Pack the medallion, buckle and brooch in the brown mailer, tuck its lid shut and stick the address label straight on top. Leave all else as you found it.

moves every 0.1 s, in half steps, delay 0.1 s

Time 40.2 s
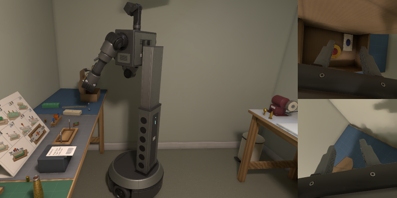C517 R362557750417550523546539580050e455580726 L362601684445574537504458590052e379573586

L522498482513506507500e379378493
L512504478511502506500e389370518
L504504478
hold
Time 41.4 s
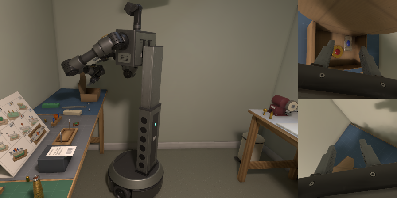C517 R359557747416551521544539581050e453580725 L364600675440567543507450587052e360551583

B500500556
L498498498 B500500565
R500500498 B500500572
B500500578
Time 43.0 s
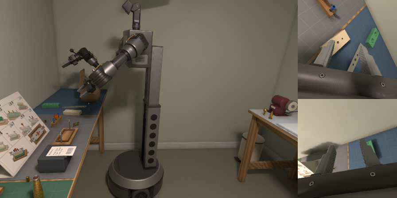C517 R321557633424551459478539590050e404580683 L374600583426567492447450568052e432550514

L499500504 B496500503
R501500504 B488500499
L502498502 B477500499
B467500499
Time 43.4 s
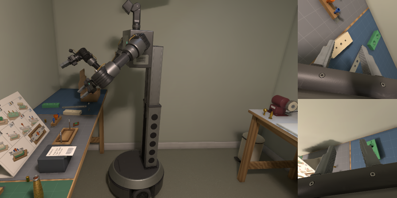C517 R323557631425551458476539589050e409580681 L376601582427567490445450567052e439550514

B457500500
B448500500
B441500500
B436500500
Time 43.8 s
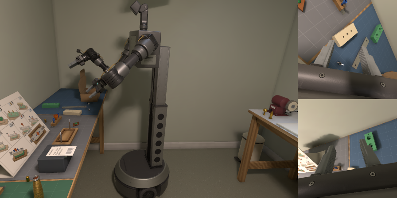C517 R339557635425551458476539589050e422580685 L392600587427567490445450567052e453550518

B431500500
B429500499
B427500499
B429500499
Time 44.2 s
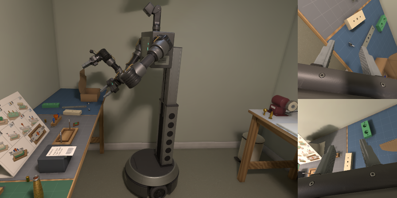C517 R366557643425551458476539589050e449580692 L419600594427567490445450567052e479550525

B430500500
B435500500
B440500500
B447500500
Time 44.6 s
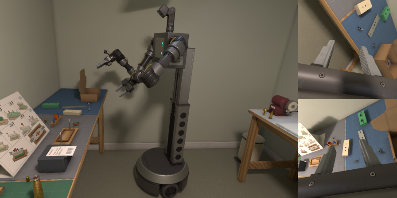C517 R393557651425550458476539589050e476580700 L446600602426567490445450567052e506550533

B455500500
B464500500
B476500499
B486500500
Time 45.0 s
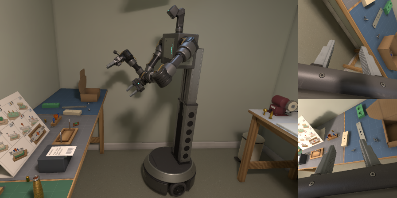C517 R412556656425550458476539589050e494580705 L465600607426567490446450567052e525550538

B497500497
B508500489
B520500474
R493504503 L494502501 B530499460
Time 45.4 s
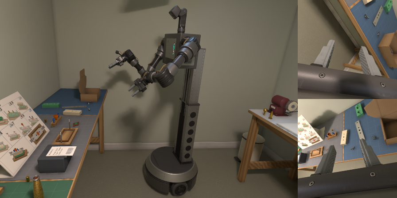C517 R414556659424550459477539589050e497580707 L467600609426567491446450568052e525550540

B539498446
L493504505 B547497436
R493504505 L495504505 B553497429
B558496424
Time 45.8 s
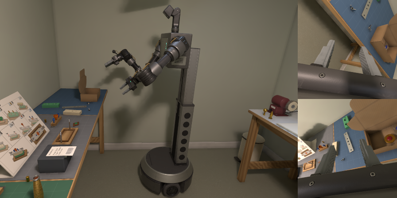C517 R400557679419550470490539592050e489580714 L445600623426567501456450575052e494550545

B558496421
B558496422
B555496426
L504498503 B550497433
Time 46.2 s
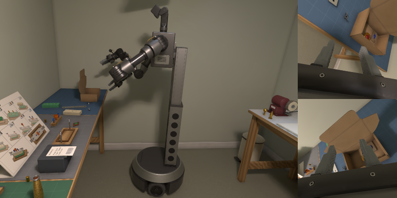C517 R383557714415551488510539592050e478580729 L414601649428567518474450583052e445551564

B543497443
R507496497 B535498454
L505496497 B524499467
R505496495 B513499484
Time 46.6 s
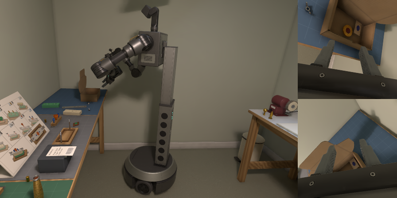C517 R375557747414551504527539588050e471580743 L394601677433567530489450586052e408551587

L505496493
R505494493 L505496493
hold
hold
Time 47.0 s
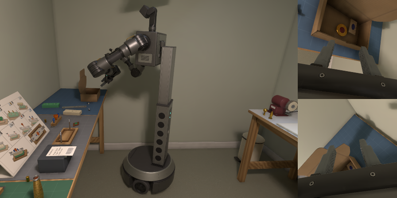C517 R375557749414551505528539588050e471580745 L392600679433567532491450586052e406551588

hold
L495510495502488490503
L490520480503474482506
L471532438500462478500
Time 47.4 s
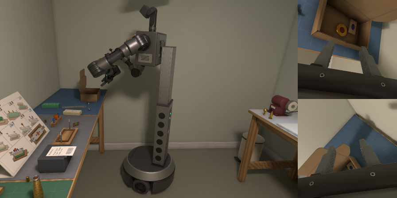C517 R374557749414551506528539588050e471580745 L392600680433568531489450586055e408554588

L446530406493460482500
L433534381487464483500
L432530373484468487504
L440526367484472489500
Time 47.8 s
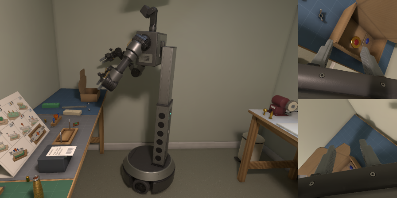C517 R375557749414550506528539588050e471580745 L383608662439579511459458581062e440579582

R500500500 L445520359481476490500
L456518357482478488500
L462516356482480488503
L468514358484482489500
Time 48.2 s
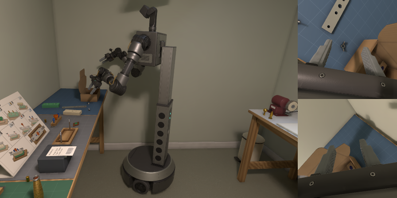C517 R375557749414551506528539588050e471580746 L374612639445583495446469578062e448582580

L473512354482484488500
L482510358484486487500
L487508355487486485504
L495508355489488484500
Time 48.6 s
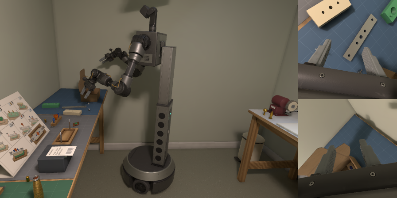C517 R375557749414551506528539588050e471580746 L369614613453586481436481574065e456584579

L503506354489488484500
L511506357491490484500
L517506357493490482500
L527508358497492481500
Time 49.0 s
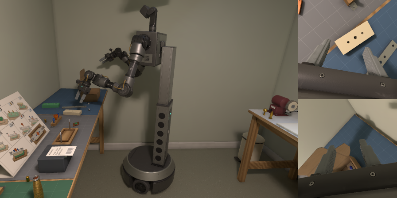C517 R375557749414551506528539588050e471580746 L369616586464589473429493570069e461586580

L534510362502494480500
L543516368508496481500
L549520379512498482500
R500500500 L548524405515502485500
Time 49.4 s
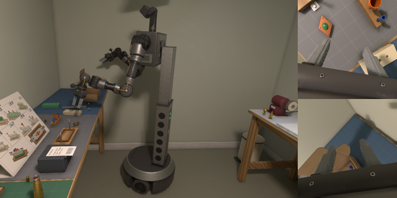C517 R375557749414551506528539588050e471580746 L375618560476593473426501568069e462588585

L539520436514504488500
L522514468509504494500
hold
hold
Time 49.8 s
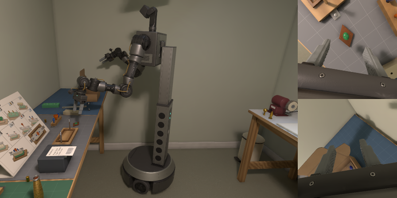C517 R375557749414551506528539588050e471580746 L382622546483597483428500569069e458589590

hold
hold
hold
L496524499500502500496
L493550497500504500490
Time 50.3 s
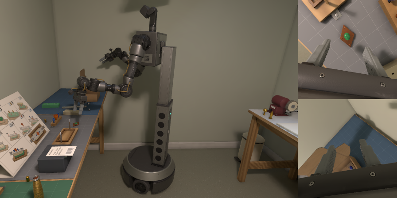C517 R375557749414551506528539588050e471580746 L382622546483597482428500569069e458588590

L491568496500506500500
L491570494500506500493
L491564492
L491554492
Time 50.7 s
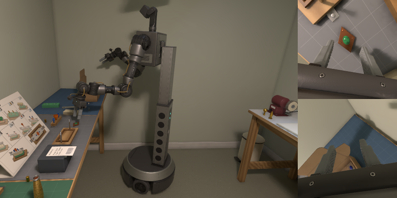C517 R375557749414551506528539588050e471580746 L381633545483597483430500572055e458589591

L493540493
L495532495
hold
L498506500500500500497
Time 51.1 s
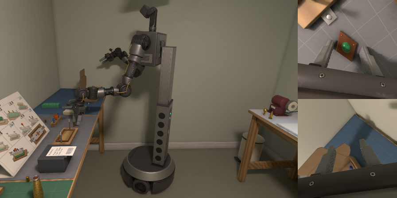C517 R375557749414551506528539588050e471580746 L379642544483597483431500572055e456588591

L500500500
L500500500500500500460
L500500500500500500460
L500500500500500500462
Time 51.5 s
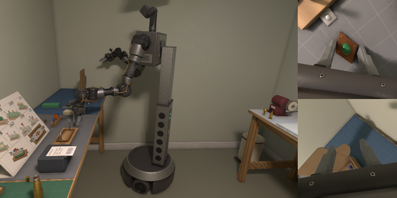C517 R375557749414551506528539588050e471580746 L379643544483597483431500572039e456588591

L502500498
hold
hold
hold
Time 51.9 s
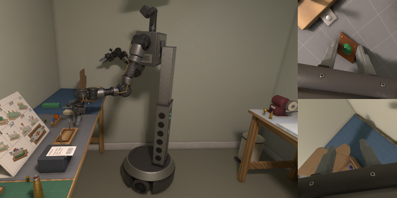C517 R375557749414551506528539588050e471580746 L379643543483597483431500572038e456588591

L502472502
L501440504
L497406514497500504500
L494394529497502507500
L482402564491506515500
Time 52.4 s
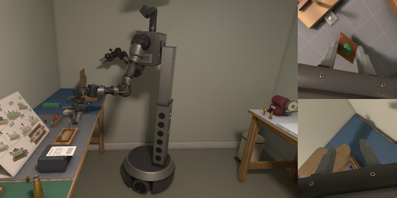C517 R375557749414551506528539588050e471580746 L379633544482597482431500572038e457588591

L469422598490510522500
L464444626491512527500
L468452638497512528500
L475460644503514525500
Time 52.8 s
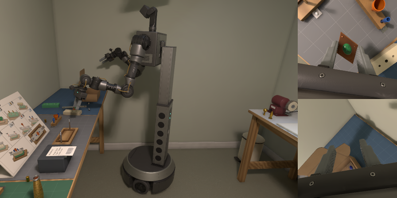C517 R375557749414551506528539588050e471580746 L375617560469593478434496575038e462590593

L478466647508514522500e524510533
L484472648511514518500
L488476650513514517500
L490480651516514513500
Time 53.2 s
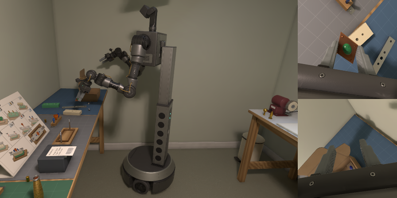C517 R375557749414551506528539588050e471580746 L371610587455588484442485580038e467592596

L492484651519514510500
L491488653519514508500
L493492653518514503500
L493498655516516499500
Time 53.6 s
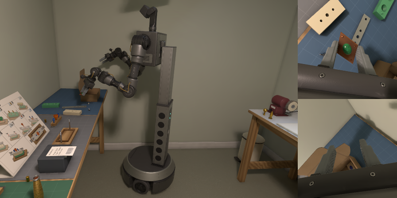C517 R375557749414551506528539588050e471580746 L369607615448585497451473583038e467592600

L491504653513516494500
L488510652510516492500
L484516650504516489500
L477522644499518484500
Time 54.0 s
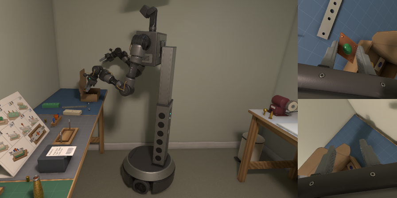C517 R375557749414551506528539588050e471580746 L368607643450586509458467584038e459591607

L472528639492520478500
L461530623481520472500
L454530603469520470500
L455518567466516473500
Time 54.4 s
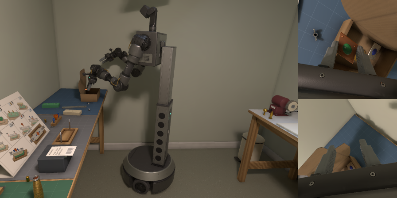C517 R375557749414551506528539588050e471580746 L361613672465594507466480592038e438582626

L467508534471512480500
L482500511482508488500
L495498503
hold
